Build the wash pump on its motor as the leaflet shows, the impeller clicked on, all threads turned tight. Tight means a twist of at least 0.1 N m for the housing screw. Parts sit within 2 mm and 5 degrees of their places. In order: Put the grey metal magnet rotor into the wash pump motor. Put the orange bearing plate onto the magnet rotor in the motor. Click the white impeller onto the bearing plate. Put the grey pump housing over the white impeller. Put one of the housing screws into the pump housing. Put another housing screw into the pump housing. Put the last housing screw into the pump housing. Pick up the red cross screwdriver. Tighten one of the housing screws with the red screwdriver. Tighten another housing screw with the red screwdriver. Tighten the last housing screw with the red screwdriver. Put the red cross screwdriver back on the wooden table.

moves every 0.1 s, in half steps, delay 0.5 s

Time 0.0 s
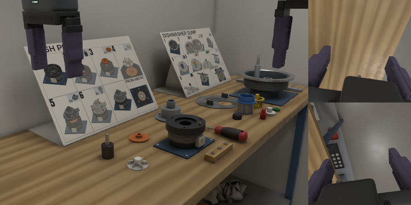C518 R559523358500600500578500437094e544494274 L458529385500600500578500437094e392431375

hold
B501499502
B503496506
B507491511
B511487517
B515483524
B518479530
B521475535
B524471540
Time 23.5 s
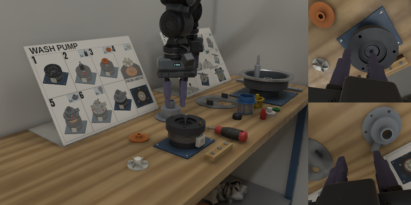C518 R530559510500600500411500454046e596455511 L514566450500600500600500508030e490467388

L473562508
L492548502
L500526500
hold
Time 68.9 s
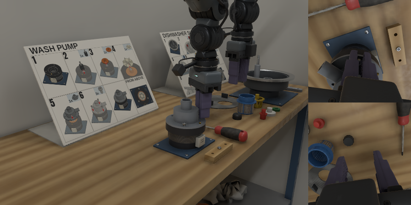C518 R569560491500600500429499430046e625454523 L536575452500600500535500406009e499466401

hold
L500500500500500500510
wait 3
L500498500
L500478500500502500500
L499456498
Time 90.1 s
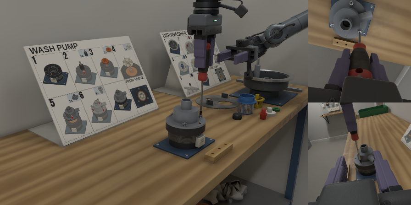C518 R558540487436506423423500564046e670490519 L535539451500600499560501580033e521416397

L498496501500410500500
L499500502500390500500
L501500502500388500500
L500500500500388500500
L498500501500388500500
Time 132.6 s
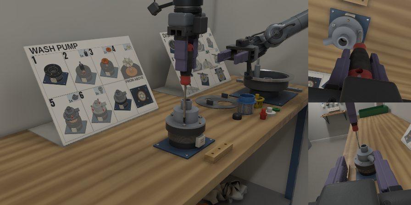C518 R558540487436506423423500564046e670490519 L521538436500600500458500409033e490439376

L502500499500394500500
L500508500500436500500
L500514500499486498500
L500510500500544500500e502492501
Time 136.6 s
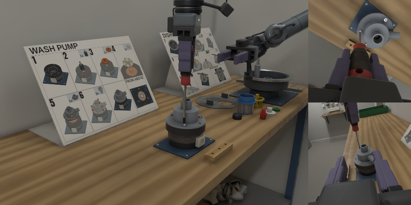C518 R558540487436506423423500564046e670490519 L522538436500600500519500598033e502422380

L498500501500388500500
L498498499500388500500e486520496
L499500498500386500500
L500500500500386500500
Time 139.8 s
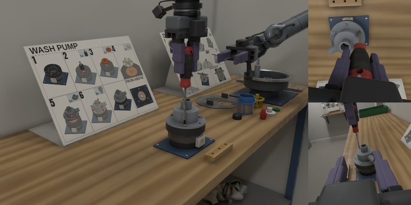C518 R558540487436506423423500564046e670490519 L521540436501600499415500448033e493434377

L500506500501614502500
L500506500500614500500
L499506498502616499500
L501506498502616501500
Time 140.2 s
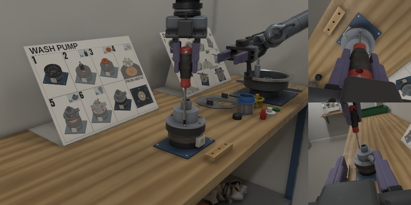C518 R558540487436506423423500564046e670490519 L522540437501600499409501540033e497428379

L502506499501614502500
L500504500500608500500
L500498500500568500500
L500490500502518501500
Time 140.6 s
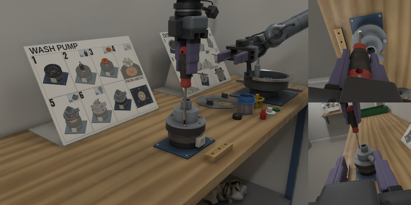C518 R558540487436506423423500564046e670490519 L522540436501600499471501596033e501424380

L500488500501462502500
L498494501500418500500
L501500502500400500500e481518493
L500500500500396500500
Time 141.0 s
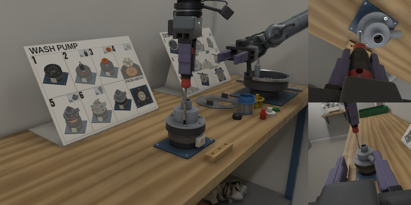C518 R558540487436506423423500564046e670490519 L522540436500600499542501591033e504421382

L498500501500396500500
L499500502500398500500e484518494
L498500501500396500500
L500500500501396502500
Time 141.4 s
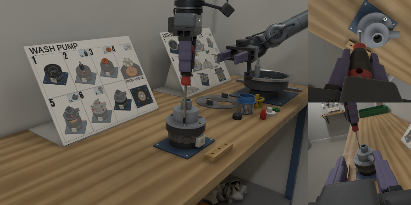C518 R558540487436506423423500564046e670490519 L522538436500600500522500598033e502422380

L500500500501396502500e486518496
L498500501500396500500
L498500501500396500500
L499500498500398500500e488518495
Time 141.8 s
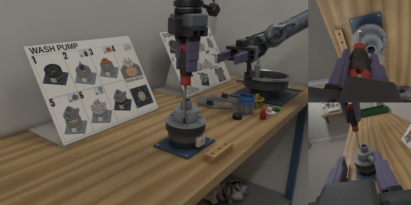C518 R558540487436506423423500564046e670490519 L522538436500600499446501584033e499426379

L499500498500398500500
L499500498500396500500
L500500500500396500500e491516496
L500500500498404501500
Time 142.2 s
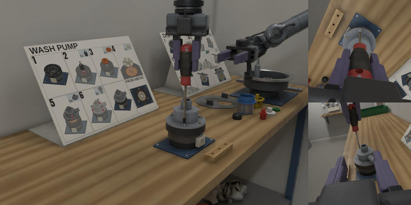C518 R558540487436506423423500564046e670490519 L521538436500600500402500521033e495431378

L500500500498440501500
L500500500
hold
L500500500500500500500
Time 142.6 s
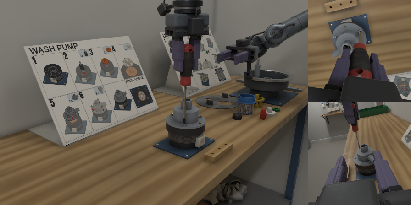C518 R558540487436506423423500564046e670490519 L521538436500600500422500437033e492436376

hold
L500502500
L500508500
L500512500500506500500
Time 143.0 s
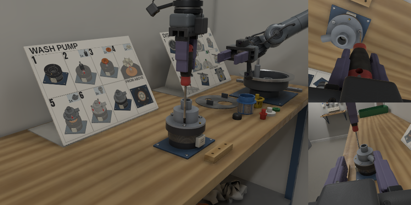C518 R558540487436506423423500564046e670490519 L521538436500600499449500414033e491437377

L501510502500542500500
L500506500500582500500e510484507
L500506500500602500500
L500506500501606502500
L502506499501606502500
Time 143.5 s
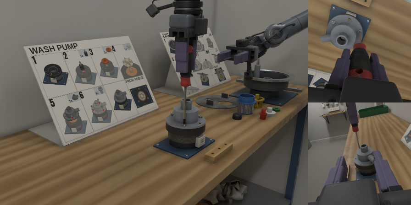C518 R558540487436506423423500564046e670490519 L521539436500600499450499414033e491438377

L500506500501600502500e512480505
L500506500500578500500
L499506498501554502500
L499506498502542501500
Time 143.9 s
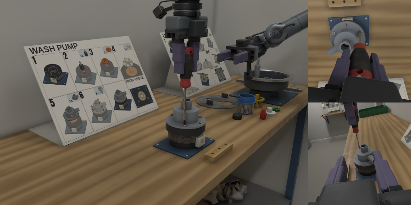C518 R558540487436506423423500564046e670490519 L521540437501600499409500458033e493434378

L500500500500490500500
hold
hold
hold
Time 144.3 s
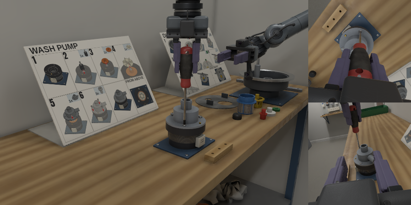C518 R558540487436506423423500564046e670490519 L521540437501600499401501515033e495432379

hold
L500490500
L500478500500496500500
L500472500500480500500
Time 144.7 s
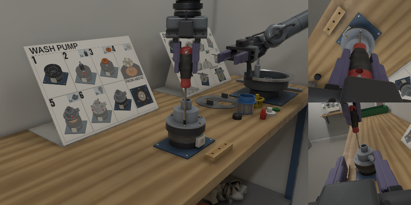C518 R558540487436506423423500564046e670490519 L522540437501600499402501518033e495432378

L500472500501458502500
L501472498500430500500e499494488
L500472500500406500500e497498488
L495474505500396500500e496504495
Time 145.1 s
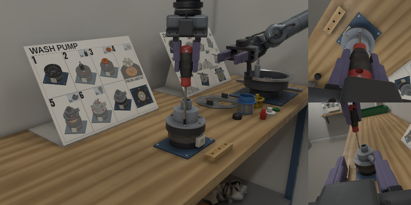C518 R558540487436506423423500564046e670490519 L522538437501600499402501517033e495431378

L495478512498394501500e496508501
L493484519498392501500e496512509
L490490524500392500500e497514513
L489494526501394502500
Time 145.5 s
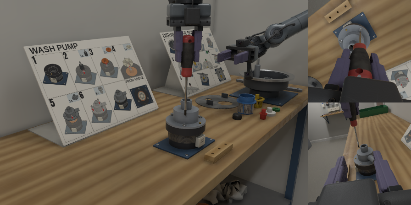C518 R558540487436506423423500564046e670490519 L522532436501600500403500477033e495430375

L491498526499394502500
L491500527500394500500e507504519
L491500527500394500500e511496518
L489502526501394502500e505508519
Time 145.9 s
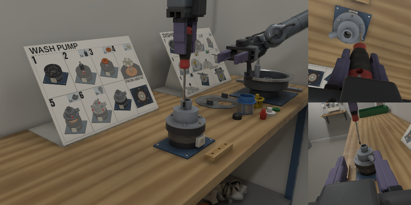C518 R558540487436506423423500564046e670490519 L520528440501600500459500409033e494432376

R500500500 L491506526500394500500e507504519
L491508526500394500500e507506519
L491508526500394500500e502518520
L494514523500394500500e504514520
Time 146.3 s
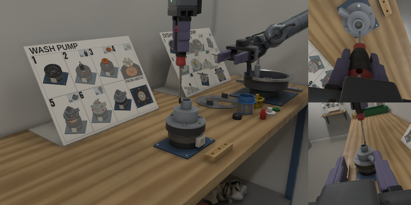C518 R558540487436506423423500564046e670490519 L518527446500600499538499407033e495434380

L495518520501394502500e505512519
L496522514501394502500e497524513
L498526507500398500500e490534507
L500526500500422500500
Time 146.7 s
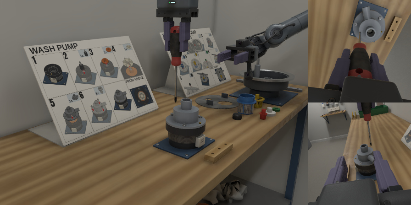C518 R558540487436506423423500564046e670490519 L516529451500600499589499454033e496435383

L500522500500452500500
L500514500500478500500
L500504500500492500500
hold
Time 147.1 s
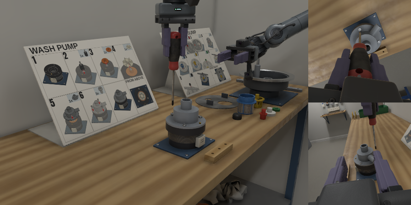C518 R558540487436506423423500564046e670490519 L515533455500600500595500532033e496439387

L500500500
L500502500
L500510500
L499516498500508500500
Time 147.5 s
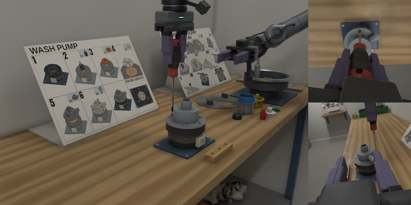C518 R558540487436506423423500564046e670490519 L515537455500600500580500560033e494445388

L499512498500550500500
L502508499500594500500e509480504
L501508498500614500500e514472504
L501508498502618499500e513472503
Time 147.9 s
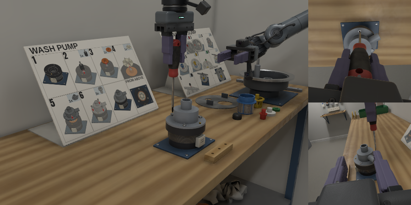C518 R558540487436506423423500564046e670490519 L515538455500600500579500561033e494445388

L501508498502618499500e511478503
L500508500500618500500e514476506
L500506500500618500500e519472507
L500506500500618500500
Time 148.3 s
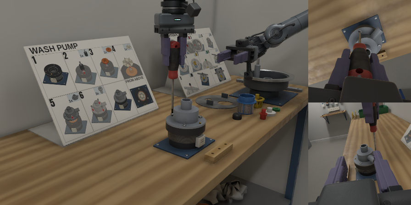C518 R558540487436506423423500564046e670490519 L515539455500600499598500518033e495444389

L500506500502618499500
L500506500502618499500e521472509
L502506499501618502500
L502506499501618502500
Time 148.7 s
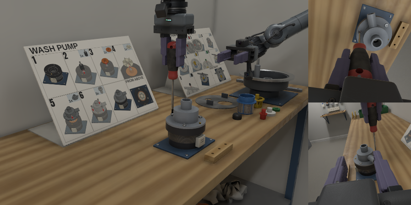C518 R558540487436506423423500564046e670490519 L515539455501600499576499435033e498437389

L500506500502618499500e512490505
L500506500502618499500e498504501
L502506501500616500500e496508501
L502506501500616500500e496508501
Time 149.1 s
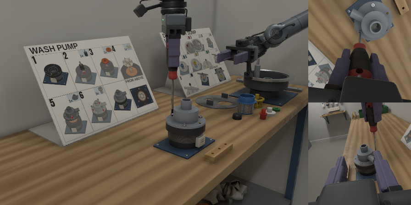C518 R558540487436506423423500564046e670490519 L514539455501600499487499401033e503430391

L500506500502618499500e494508500
L502506499502618499500e496506499
L502506499502618499500
L502506499502618499500e501502502
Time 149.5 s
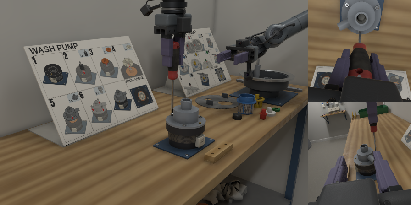C518 R558540487436506423423500564046e670490519 L514539455500600499421500438033e505428391

L502506501500618500500e494508502
L502506501500618500500e499504502
L502506499501618498500e498504501
L502506499501618498500
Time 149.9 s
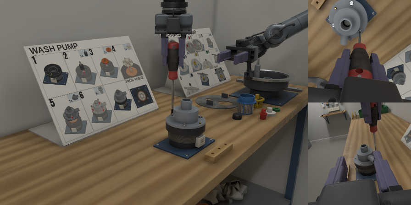C518 R558540487436506423423500564046e670490519 L515539455500600499405500532033e505428392

L502506499502618499500
L502506499502610499500
L502506499500568500500
L502506499500526500500
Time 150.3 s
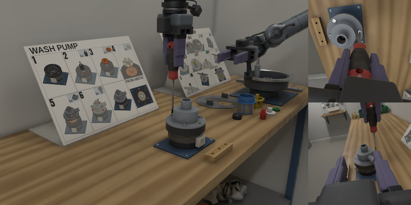C518 R558540487436506423423500564046e670490519 L515539455500600499455501589033e505429392

hold
hold
L502498499
L502490499500492500500
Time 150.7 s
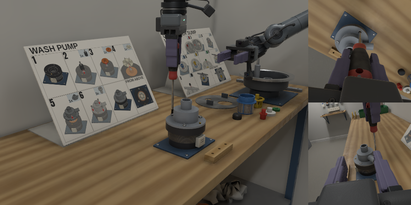C518 R558540487436506423423500564046e670490519 L515539455500600499534501594033e508425393

L502490501500452500500
L501496502500410500500
L498500501500392500500
L498500501500388500500
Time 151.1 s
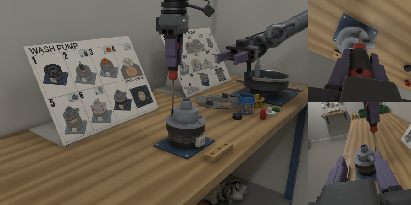C518 R558540487436506423423500564046e670490519 L515539455500600499539501592033e509424393

L498500501500386500500
L498500501501386502500
L498500501499388502500
L500500500498388501500
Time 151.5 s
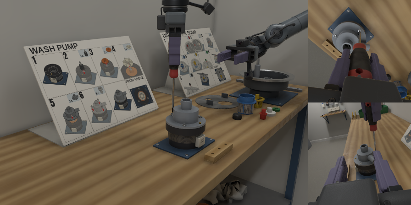C518 R558540487436506423423500564046e670490519 L515538455500600499483501599033e505428391

L500500500500388500500
L498500501501388502500e486522496
L498500501500388500500
L499500498500388500500
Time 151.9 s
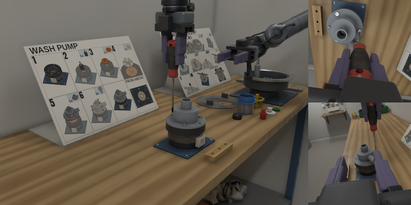C518 R558540487436506423423500564046e670490519 L515538455500600500420500560033e501433390

L499500498500386500500
L500500500498386501500e498506501
L500500500498388501500e502496501
L500498500501388502500e502494499
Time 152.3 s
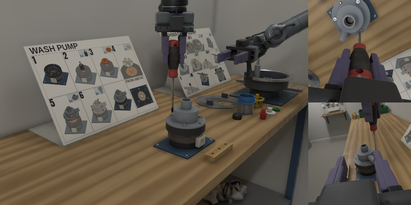C518 R558540487436506423423500564046e670490519 L515538455500600500402500479033e497439389

L501500498500388500500e498504499
L501500498500388500500e500498500
L502500499500386500500e502496501
L500500500498386501500e500502500
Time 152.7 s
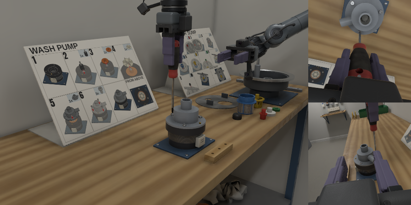C518 R558540487436506423423500564046e670490519 L514538455500600499452500412033e495444388

L500500500498388501500e501502502
L502500499500396500500
L502508499500436500500
L499514498500484500500
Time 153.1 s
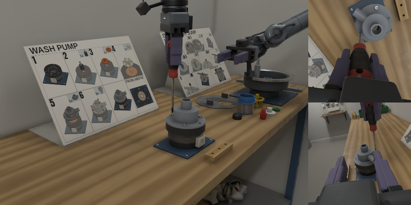C518 R558540487436506423423500564046e670490519 L515538454500600500535500406033e495443388

L500510500500544500500e505490503
L500506500500590500500e512476505
L500506500500610500500
L500506500500614500500
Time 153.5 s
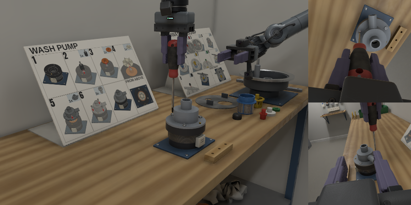C518 R558540487436506423423500564046e670490519 L515539454500600499592500461033e494445388

L500506500500616500500
L500506500502616499500
L500506500502616499500
L500506500500616500500
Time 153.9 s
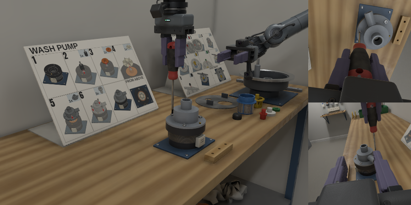C518 R558540487436506423423500564046e670490519 L515539455500600499567499426033e495443389

L502506501500614500500e519474509
L502506499502614499500
L502506499502616499500
L502506499502616499500e523474508
